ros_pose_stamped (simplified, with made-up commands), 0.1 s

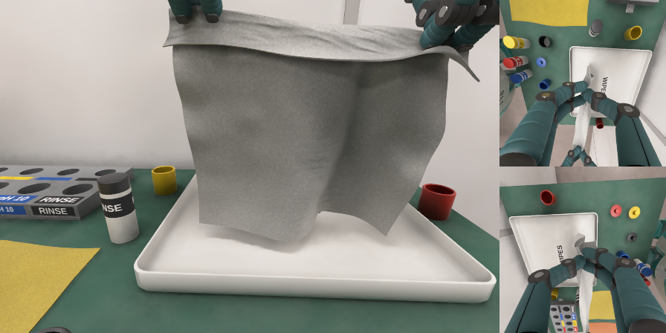R 401 -148 1039, 0 0 -100, -100 4 0, 0, tips 0 -4 141, 12 7 145, -12 6 145. L 406 39 1059, 1 0 -100, 100 -5 1, 0, tips 0 8 142, 12 -1 145, -12 -1 144. Base. Head 0 20. Camera 196 0 1004, 94 0 -34, 0 -100 0
right_pose: {position: {x: 0.4013, y: -0.1484, z: 1.0386}, orientation: {x: -0.694, y: 0.720, z: -0.001, w: 0.002}}
right_gripper: {position: 0.0000}
right_thumb: {thumb_x: 0.0000, thumb_y: -0.0043, thumb_z: 0.1409}
right_index: {index_x: 0.0115, index_y: 0.0069, index_z: 0.1447}
right_middle: {middle_x: -0.0115, middle_y: 0.0057, middle_z: 0.1450}
left_pose: {position: {x: 0.4055, y: 0.0393, z: 1.0595}, orientation: {x: 0.724, y: 0.690, z: 0.003, w: 0.003}}
left_gripper: {position: 0.0000}
left_thumb: {thumb_x: 0.0000, thumb_y: 0.0078, thumb_z: 0.1421}
left_index: {index_x: 0.0115, index_y: -0.0008, index_z: 0.1449}
left_middle: {middle_x: -0.0115, middle_y: -0.0015, middle_z: 0.1444}
base: {forward: 0.0000, left: 0.0000, turn_left: 0.000}
head: {pan: -0.001, tilt: 0.350}

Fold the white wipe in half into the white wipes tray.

right_pose: {position: {x: 0.3825, y: -0.1514, z: 1.0347}, orientation: {x: -0.692, y: 0.722, z: -0.001, w: -0.002}}
right_thumb: {thumb_x: 0.0000, thumb_y: 0.0152, thumb_z: 0.1288}
right_index: {index_x: 0.0115, index_y: -0.0121, index_z: 0.1344}
right_middle: {middle_x: -0.0115, middle_y: -0.0144, middle_z: 0.1337}
left_pose: {position: {x: 0.3870, y: 0.0442, z: 1.0556}, orientation: {x: 0.721, y: 0.692, z: 0.004, w: -0.001}}
left_thumb: {thumb_x: 0.0000, thumb_y: -0.0149, thumb_z: 0.1284}
left_index: {index_x: 0.0115, index_y: 0.0189, index_z: 0.1333}
left_middle: {middle_x: -0.0115, middle_y: 0.0163, middle_z: 0.1340}
base: {forward: 0.0001, left: -0.0001, turn_left: 0.000}
